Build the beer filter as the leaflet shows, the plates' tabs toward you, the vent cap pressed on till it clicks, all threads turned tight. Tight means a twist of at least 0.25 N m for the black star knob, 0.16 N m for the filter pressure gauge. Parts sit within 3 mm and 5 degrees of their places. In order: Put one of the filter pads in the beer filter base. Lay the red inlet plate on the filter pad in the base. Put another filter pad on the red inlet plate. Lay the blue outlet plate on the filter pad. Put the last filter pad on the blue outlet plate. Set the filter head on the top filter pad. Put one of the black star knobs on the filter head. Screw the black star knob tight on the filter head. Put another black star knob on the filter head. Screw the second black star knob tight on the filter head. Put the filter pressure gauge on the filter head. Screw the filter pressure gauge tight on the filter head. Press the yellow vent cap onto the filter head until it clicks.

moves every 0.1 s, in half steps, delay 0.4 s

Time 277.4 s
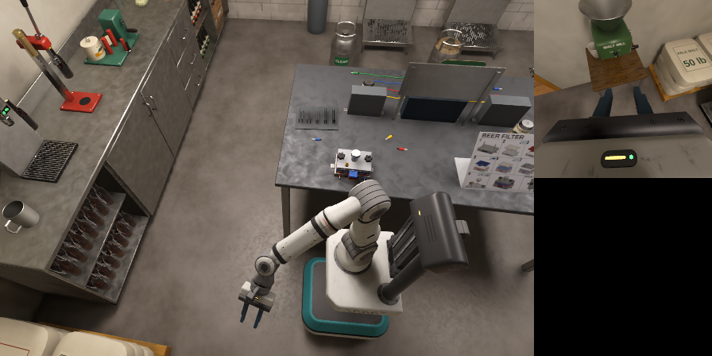C558 R457797294467567433408495539038e549716364

B560496491
B560496494
B558496498
B556496500
B555496503
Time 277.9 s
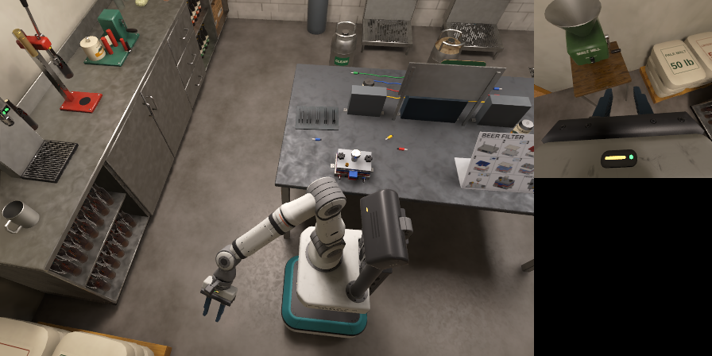C558 R425797300466567434409494541038e519716368

B553496505
B551497507
B548497508
B546497509
B543497509
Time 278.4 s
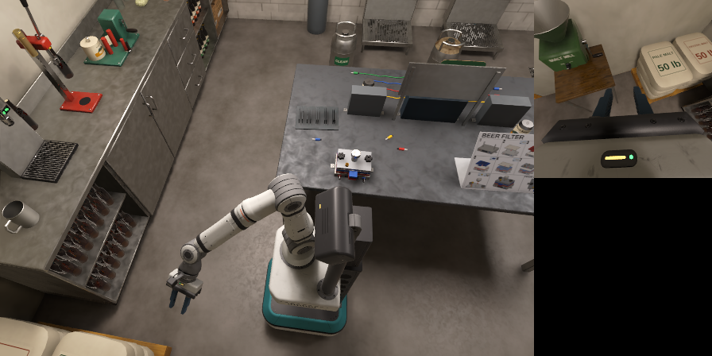C558 R395797306464567435410494543038e491716372

B540498510
B536498510
B533498510
B530498510
B527498510
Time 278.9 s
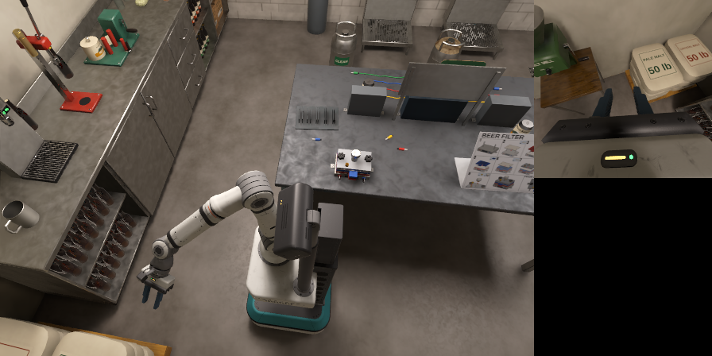C558 R371797310464567435410495544038e469716376

B523499510
B518499510
B514499510
B511499510
B507499510
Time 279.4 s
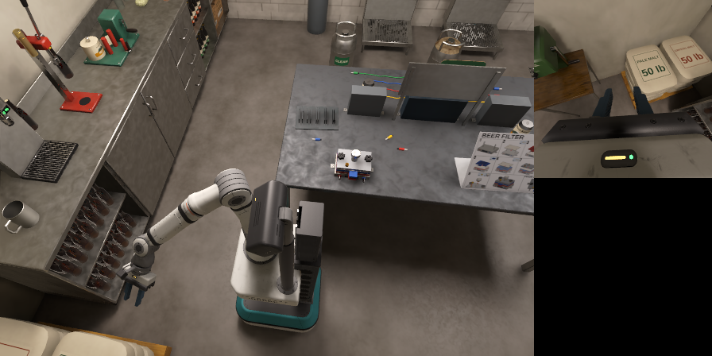C558 R356797313464567435410495544038e454716378

B503499509
B503499505
B506499499
B509499491
B513499482
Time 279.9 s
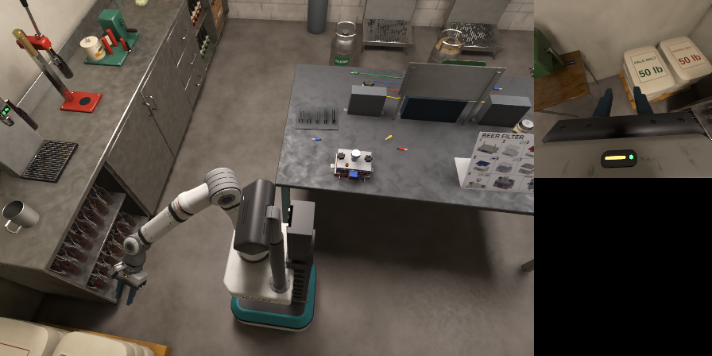C558 R350797313465567435410495543038e449716379

B518499471
R498500502 B522499463
B526499457
B529498451
B533498447
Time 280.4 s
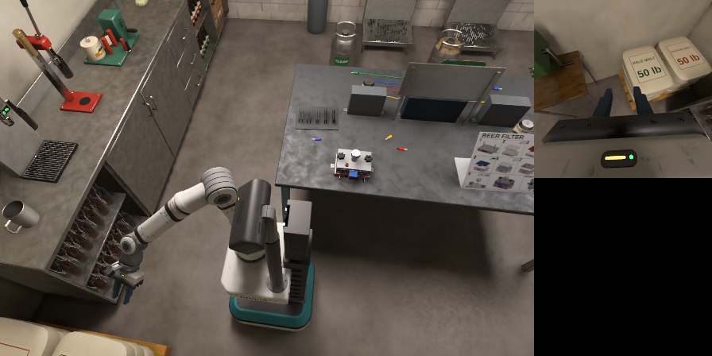C558 R345796316463567435411494545038e444716381

R498500502500502500500 B536498441
B541497434
B544496430
R499502503 B546496424
B548495420
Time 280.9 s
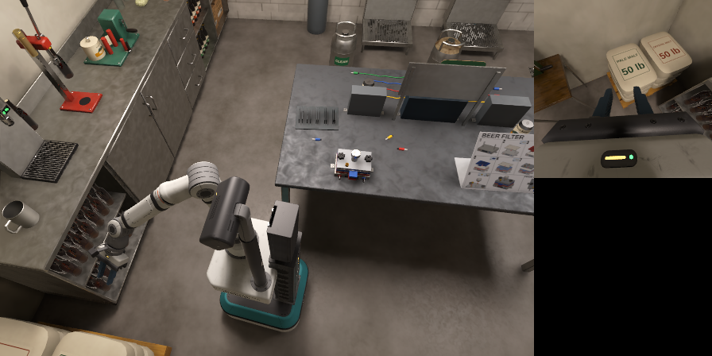C558 R323797337455567441418494557038e429716388

R500500500 B551493416
B553493414
B554493410
B557490408
R500500507 B560488409
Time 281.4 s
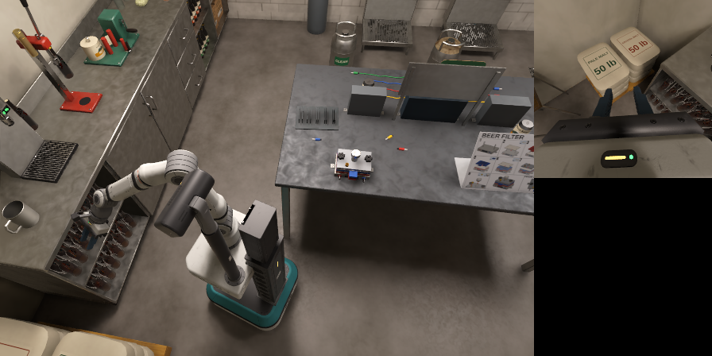C558 R295797376443567453433494574038e408716404

B558491411
B559489411
B564484422
B563487421
B562488419
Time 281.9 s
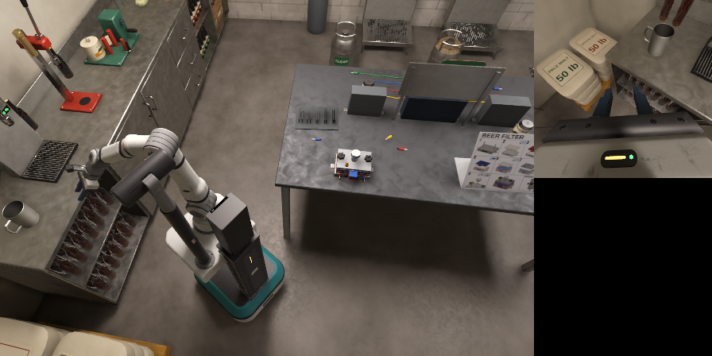C558 R272797437431567471457495590038e389716428

B563484423
B558484418
B554485412
B555480424
B555477428
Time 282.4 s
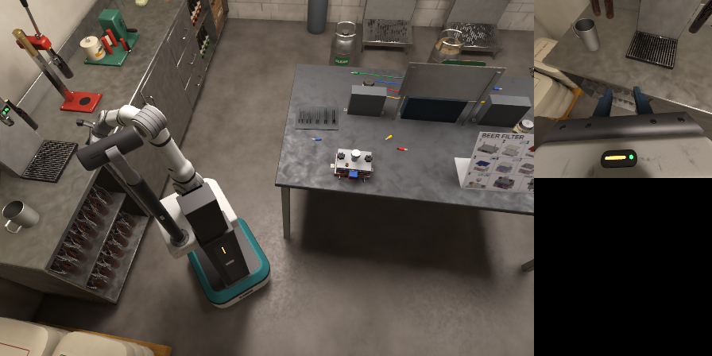C558 R266797499426567492484494599038e376716460

B550480426
B549477430
B548474437
B542475436
R493498489 B540473440
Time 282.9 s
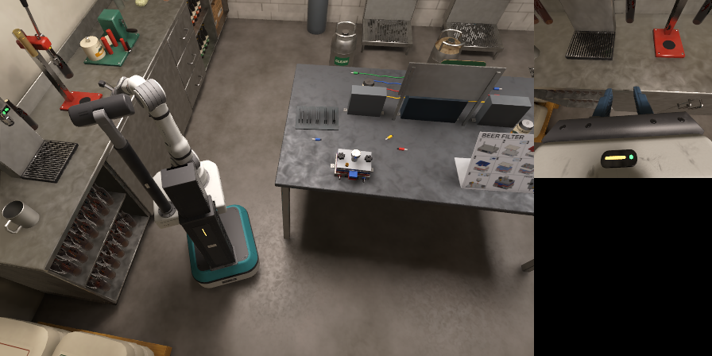C558 R279797562427567513513495599038e371716491

B538470450
B533471452
B527471455
B525468468
B521467472
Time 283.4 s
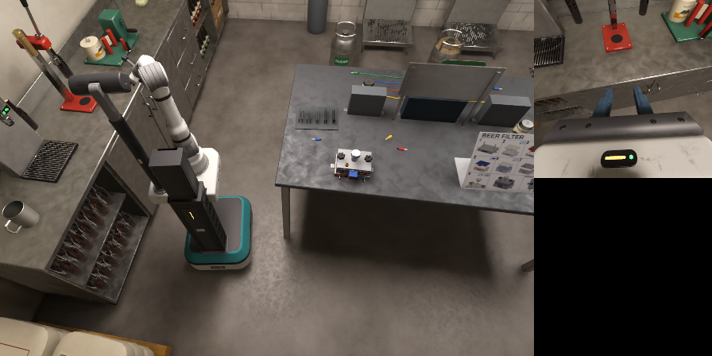C558 R298797605432567529534494594038e375716517

R500500500 B517468476
B514466484
B511466492
R500500500 B507466498
R495500497500498500500
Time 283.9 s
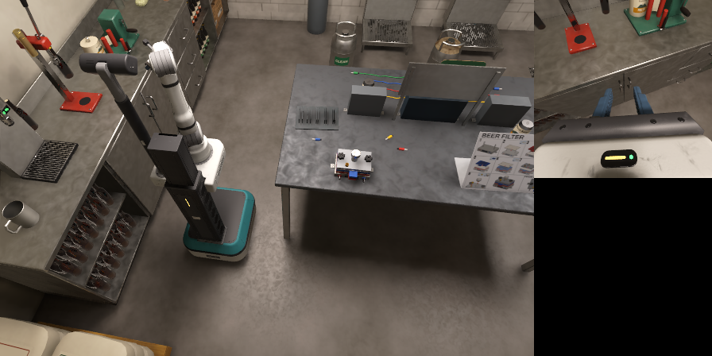C558 R318797632437567539548495587038e379716531

R497498496
hold
hold
hold
hold
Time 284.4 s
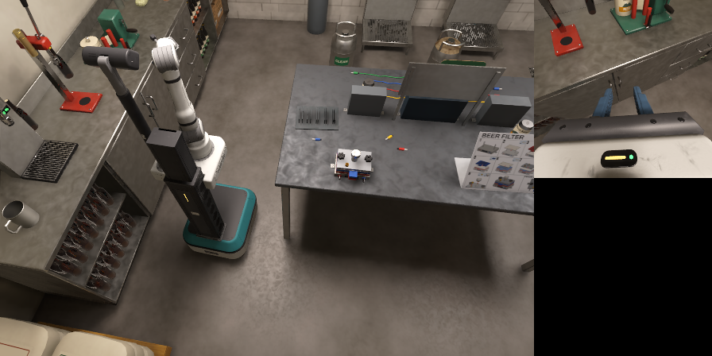C558 R322797638438567541550495586038e380716535

B500500500
B504500500
B511500500
B520500500
B528500500
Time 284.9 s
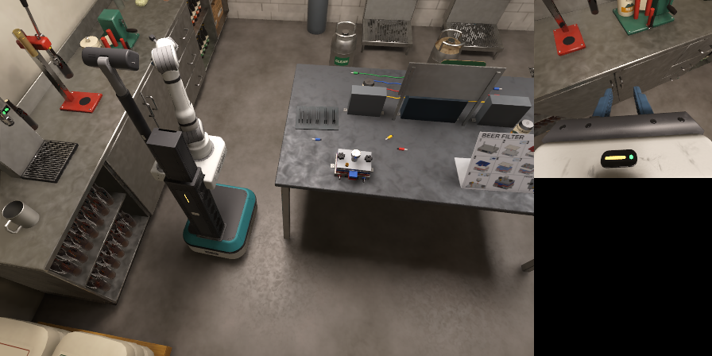C558 R322797638438567541550495586038e380716534

B535500501
B541500501
B546501502
B551501502
B554501502
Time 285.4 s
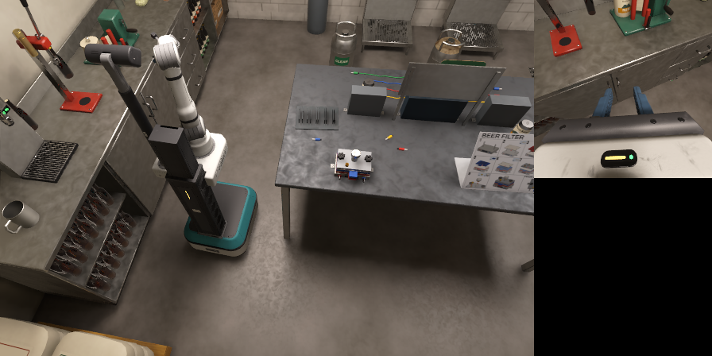C558 R324796646438567541551494586038e382716544

B555501502
B555501501
B554501501
B551501501
B546501501
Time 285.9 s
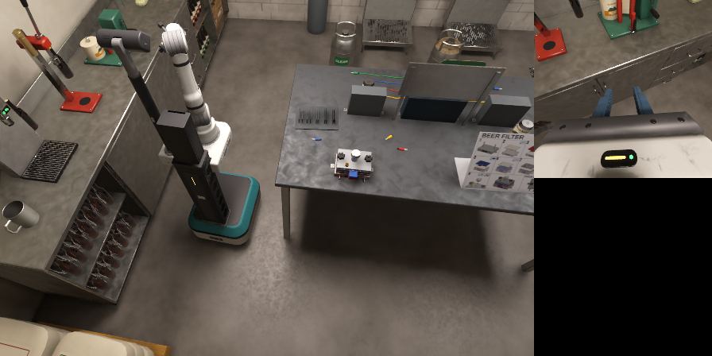C558 R330797670438567541551495586038e388716569

B540501501
B534501501
B527501501
B518501501
B509501501
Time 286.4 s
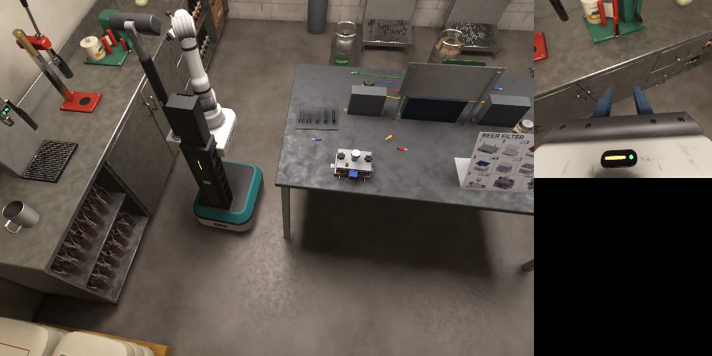C558 R336797695438567541551495586038e393716592

B504501498
B504501493
B506501484
B508501473
R502500502 B510501461
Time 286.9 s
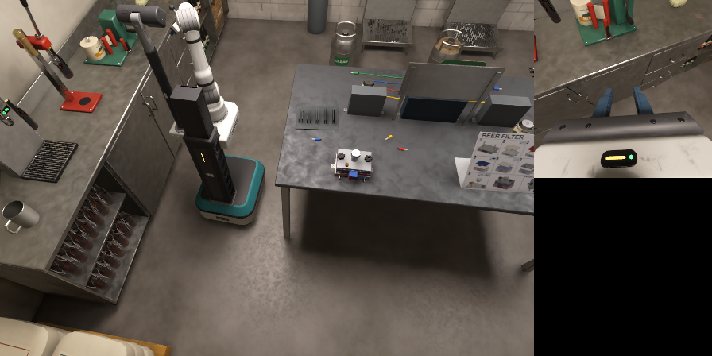C558 R338797704438567541551495586038e395716601

B513500451
B517500440
R502500501 B519499430
B521499420
B523498411
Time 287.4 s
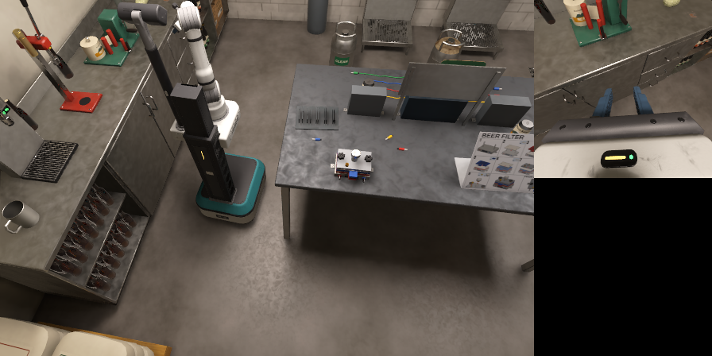C558 R345796710440567544554495584038e398716605

R502500499 B526497403
B528497397
B530495389
R503500501 B532494385
R505500501500502500500 B532493381
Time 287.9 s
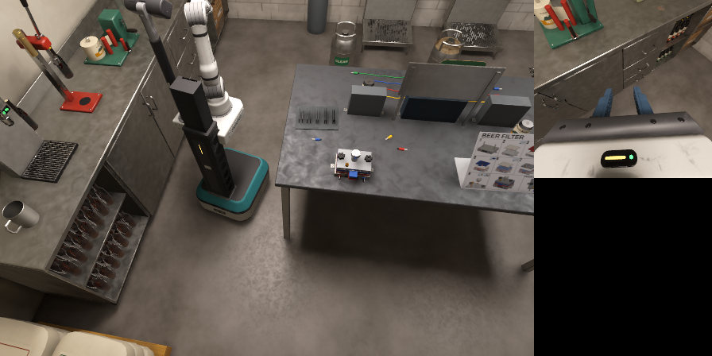C558 R372796727448567553568495573038e407716615

B533493382
B534490383
B535489386
B531492392
B533488398
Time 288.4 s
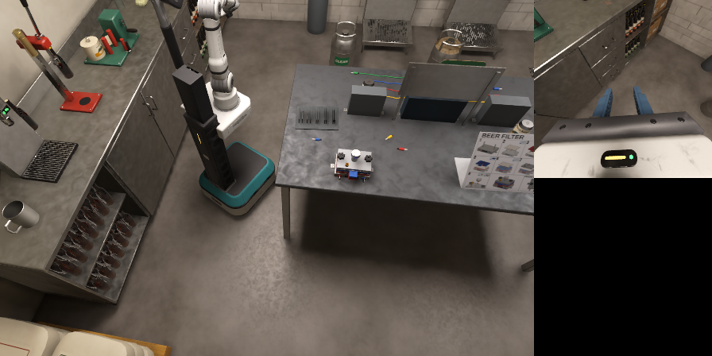C558 R422797743466567566586495550038e423716625

B539482415
R517502494 B535487416
B533487416
B533482425
B529482421
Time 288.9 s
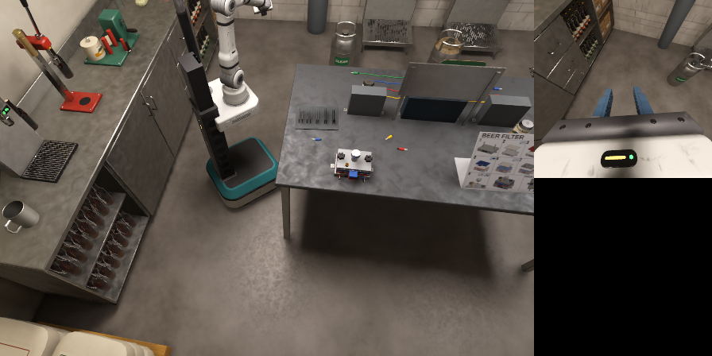C558 R486796739493567574599494515038e444716630

B525483418
B526478429
B524477433
B518480436
B517476446
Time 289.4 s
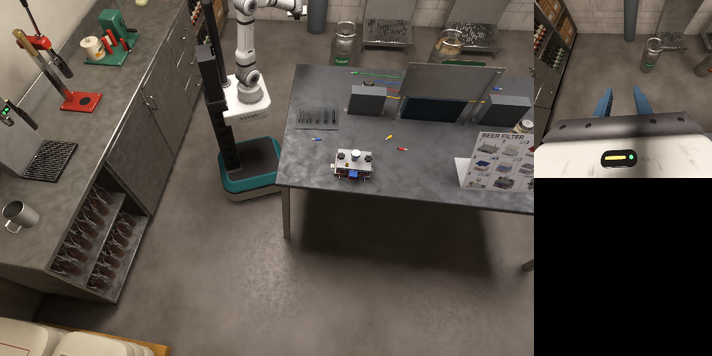C558 R536797723514567573599495486038e464716631

R500500500 B516473458
B512474460
R492500508500498500500 B509473466
B507471479
B504471485
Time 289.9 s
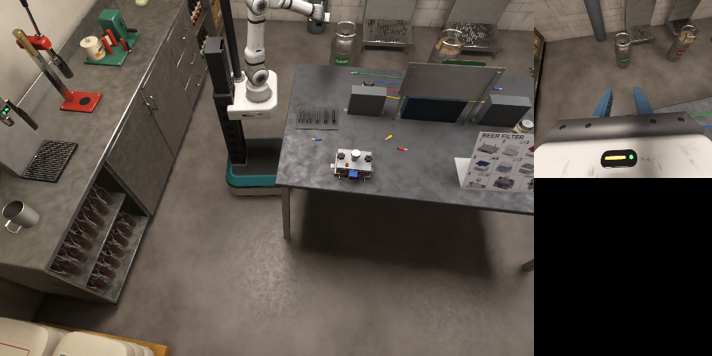C558 R570796702530567568593494465038e479716627

B501470489
hold
hold
R513506493500504500500 B500500500
R529516487502512502500
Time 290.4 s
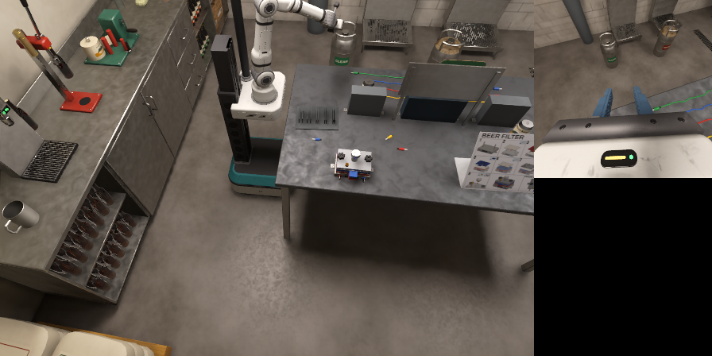C558 R583797690535567565590495456038e484716625

R557530472504522502500
R575540464504528502500
R588546457502532502500
R596550454502534502500
R595550452502536502500
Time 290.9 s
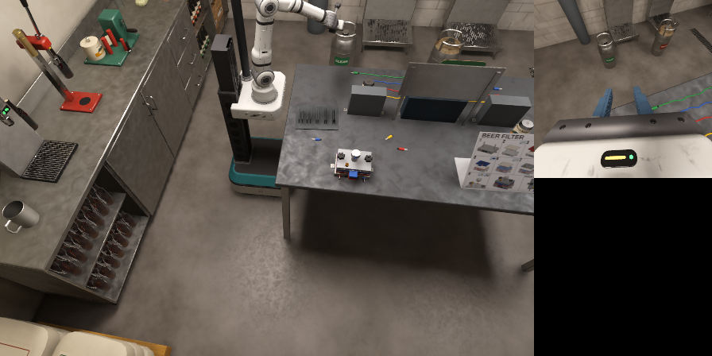C558 R587799689538566564587496452038e488716626

R593550450500536500500
R593550450500534500500
R593550450498534500500
R595550452498534500500
R594548452498534500500
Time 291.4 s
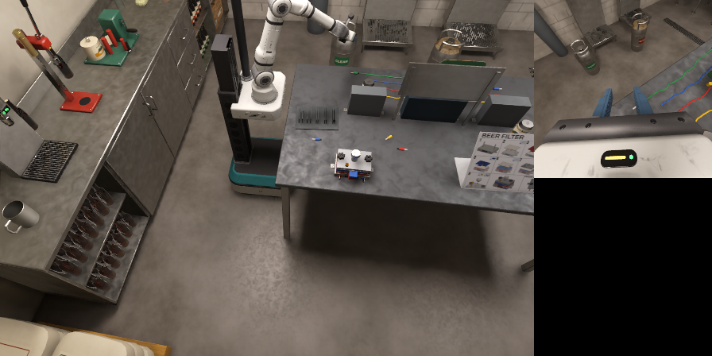C558 R609810678554566553571499429038e505721629

R593548450498532498500
R593548450498532498500
R593550450498532498500
R593548450498532500500
R593548450498530500500
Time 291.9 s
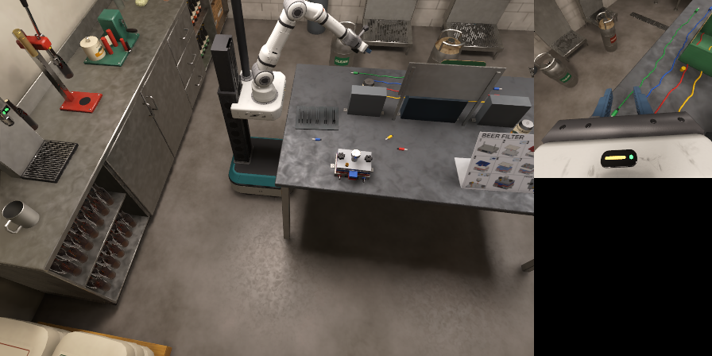C558 R632823665566567535548499412038e523729631

R593544450498530498500
R590542454498530498500
R586540457498528498500
R586540457500528498500
R590542452502528498500
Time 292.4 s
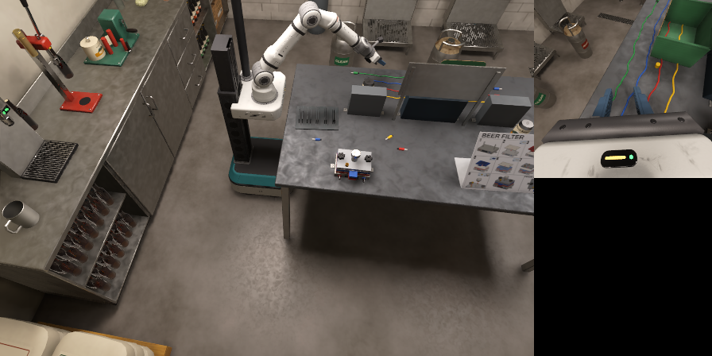C558 R655836653572567515523497403038e542743632

R592544452502528498500
R590544454502526496500
R576536462504524496500
R561528469503518494500
R540516480504512496500
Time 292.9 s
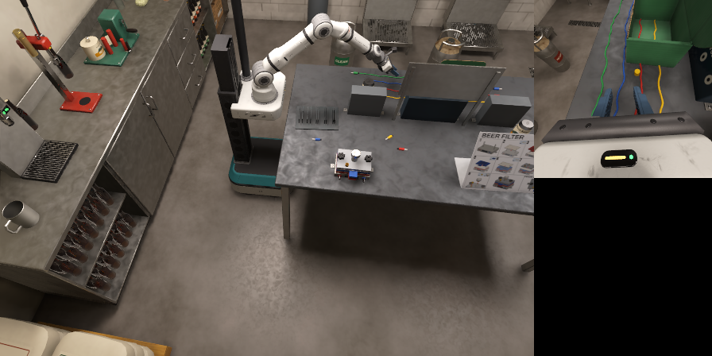C558 R677848641574567497499497400038e557762633

R525508489502506496500
R512500495
R504500500500502498500
hold
hold
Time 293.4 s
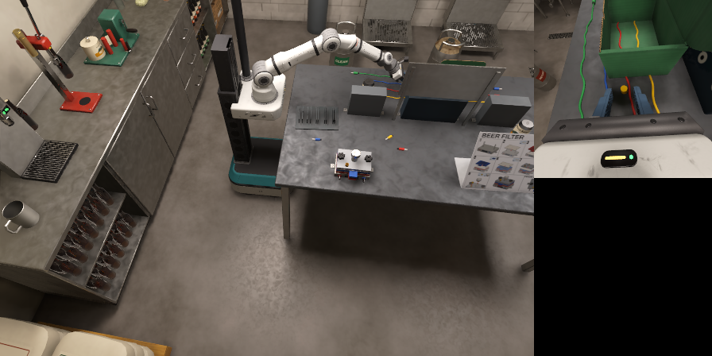C558 R692856633575565487483500402038e565778632

R500498500
hold
hold
hold
hold
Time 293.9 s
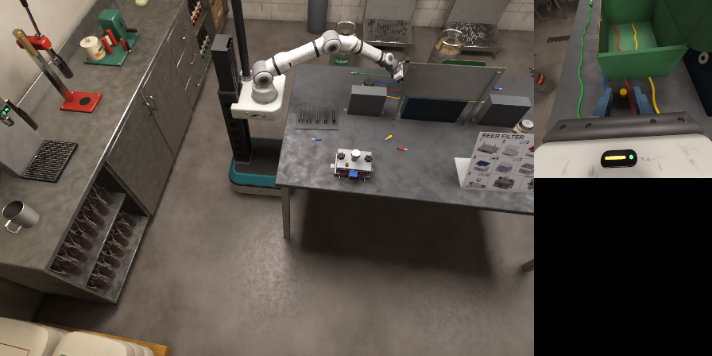C558 R693856633575564486481500402038e566779632

R500498498
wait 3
R506510499
R514520499
R520534498
R522536498
R518536496
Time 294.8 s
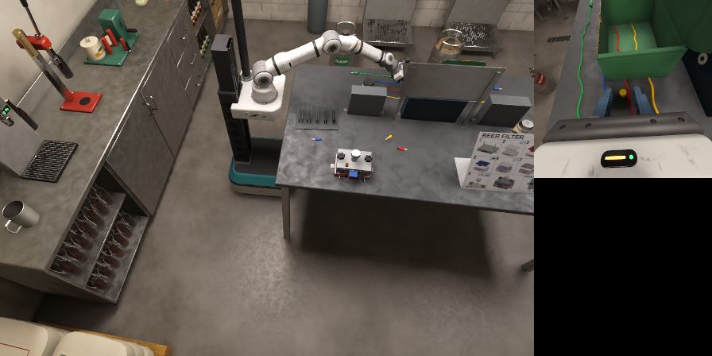C558 R693856632575564486481500402038e566779632

R514532497
R510526499
R508520499
R506512499
hold
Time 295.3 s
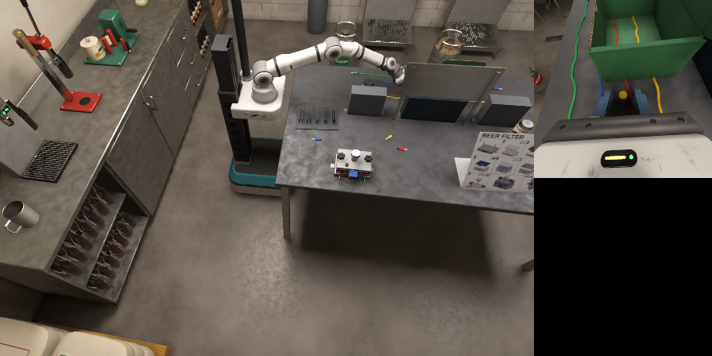C558 R698865632575564486481500402038e569790632

R500500500
hold
R500500500
hold
hold
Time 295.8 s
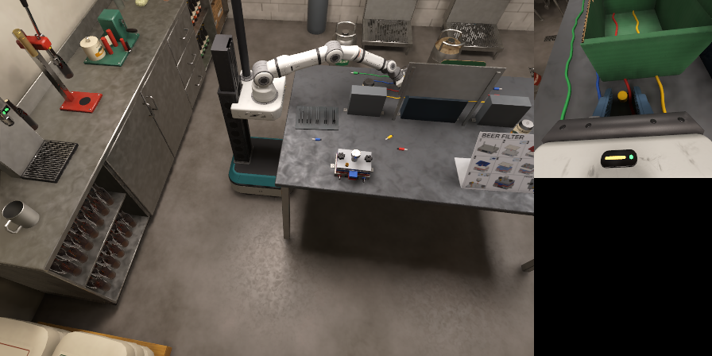C558 R699868631575564486481500402038e570794632

R498500500500500500462
hold
R500498500
hold
hold
hold
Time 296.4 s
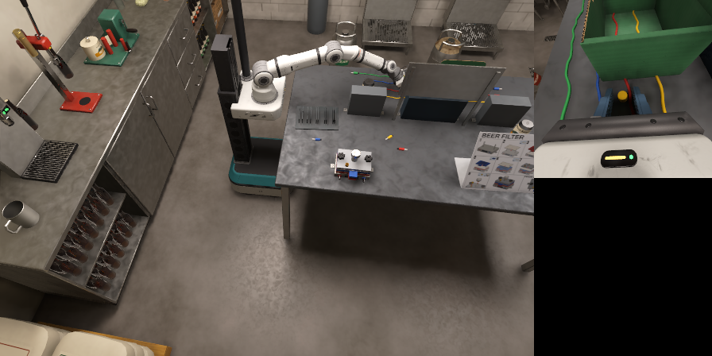C558 R699868631575564486481500402026e570794632

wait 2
R500490500
R500474500
R498442500
R494414497
R478398486498498502500
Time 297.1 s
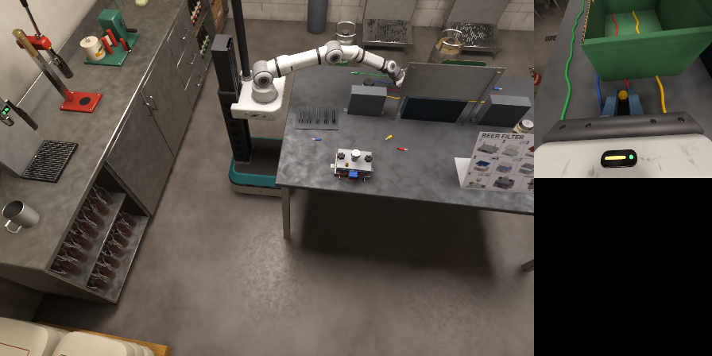C558 R700868631575564486481500402017e570794632

R459400472496498504500
R441408458494496503500
R430420447494496503500
R423430440494496503500
R421434438496496500500
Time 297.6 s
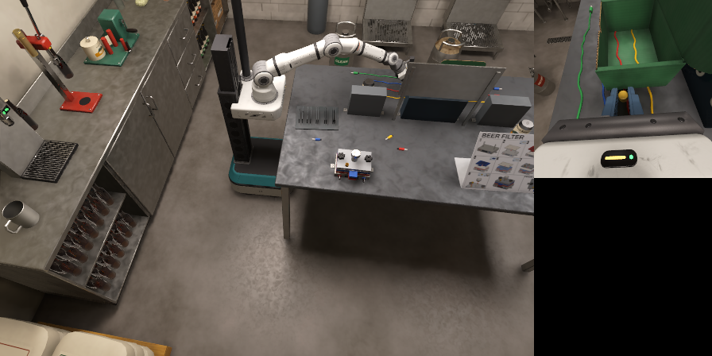C558 R696848629575565486482499402017e565777630

R421438436496496498500
R421440434496494498500
R420444430496494498500
R420446430496496496500
R418448428495496494500
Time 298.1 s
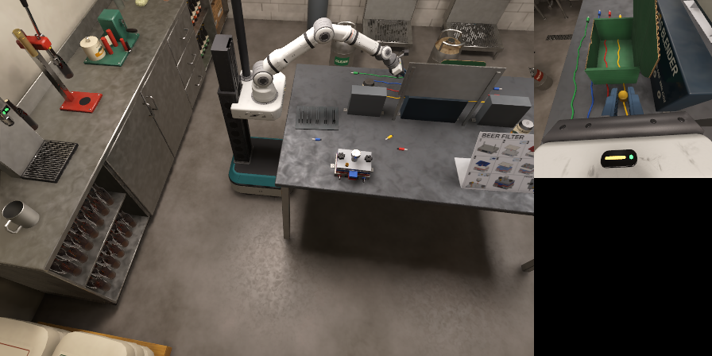C558 R677830615576564486486495401017e550751622

R420452428495496494500
R420456426497496494500
R422460428497496494500
R424464428497496494500
R426466429498496496500
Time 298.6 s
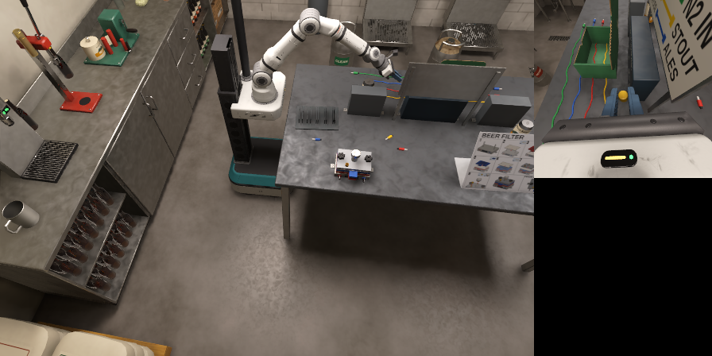C558 R657816597579561487490491401017e531734614

R428472429498496496500
R430476429498496496500
R432480427
R434482426500498498500
R436486426500498498500
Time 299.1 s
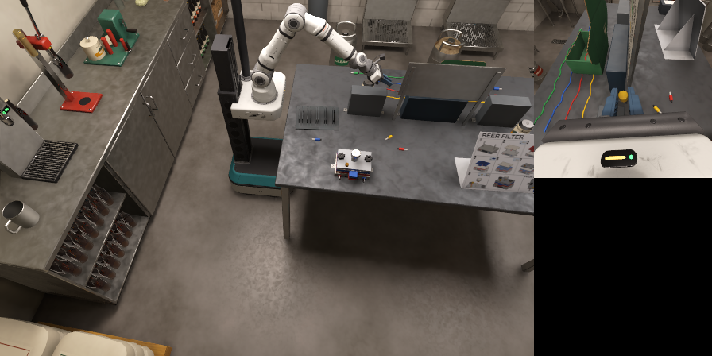C558 R638807579582556489494489401017e515725609

R438490426
R440496426
R442498426
R444504423500498500500
R445506421
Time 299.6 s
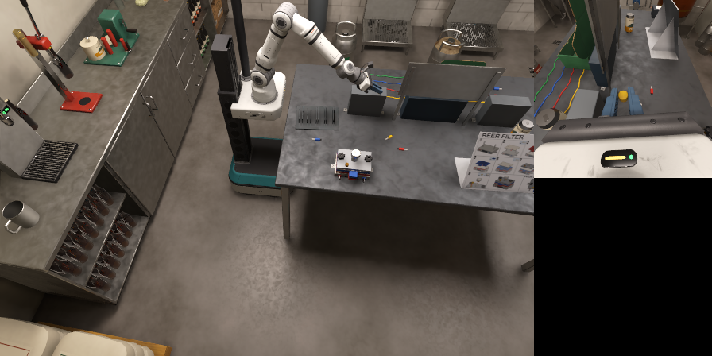C558 R621803560583554490496489401017e504722604

R447512421502498502500
R449514421502498504500
R449520419503498506500
R451524415502498504500
R451530413504498504500
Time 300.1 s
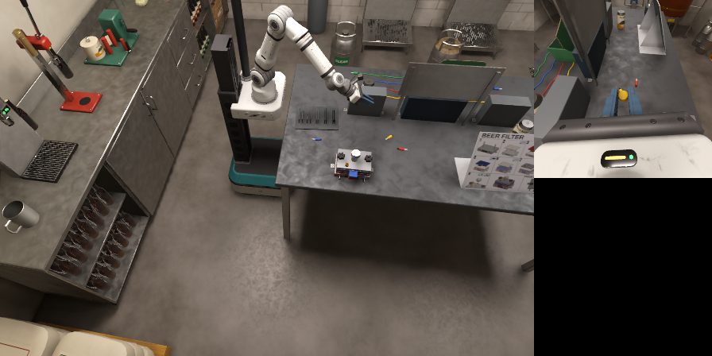C558 R607804541583555492497489401017e500722598

R452532410505496506500
R454538410505496506500
R456544408507496505500
R456550406507496505500
R458554406505494508500
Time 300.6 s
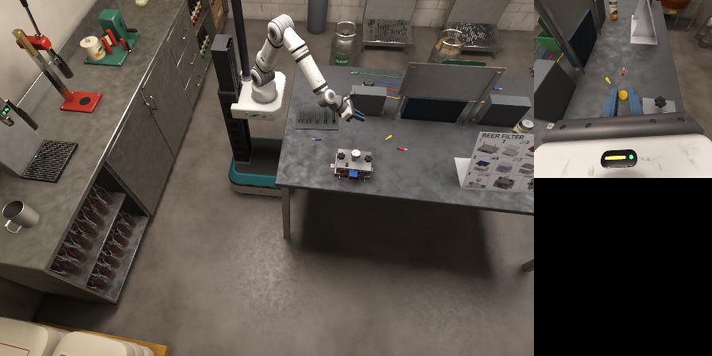C558 R595810520581558496500492400017e500726585

R462558409505494506500
R469558415505496506500
R477552430502496504500
R485542449500498504500
R493528471500498502500
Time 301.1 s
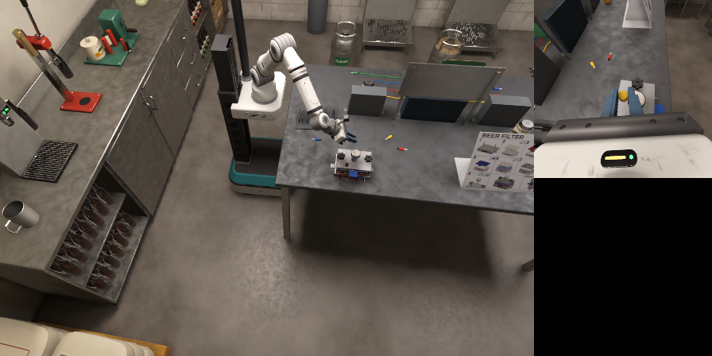C558 R584823497578562503505498400017e502738565

R496518482
hold
hold
hold
hold
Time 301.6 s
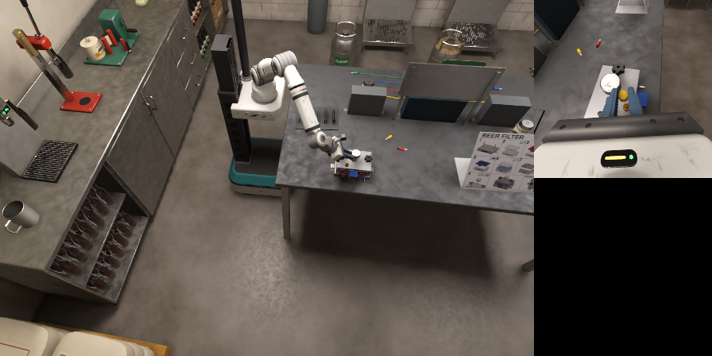C558 R580833485576564506508500400017e503748554

hold
R500500500
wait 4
R498506500
R498514500
R494528501
R492536499
R492538499
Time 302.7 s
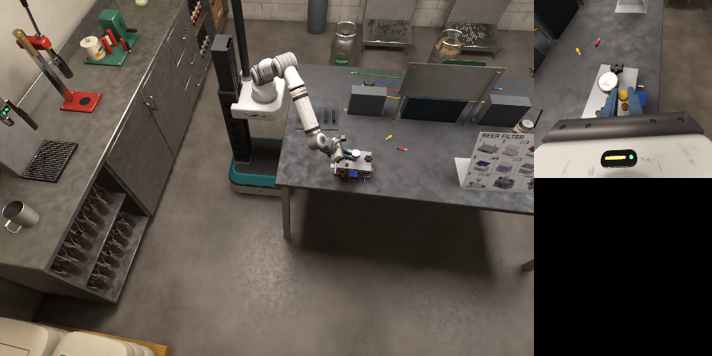C558 R580833485576564506508499400017e503748554

R496532498
R498524500
R500516500
R500510502
R500508502
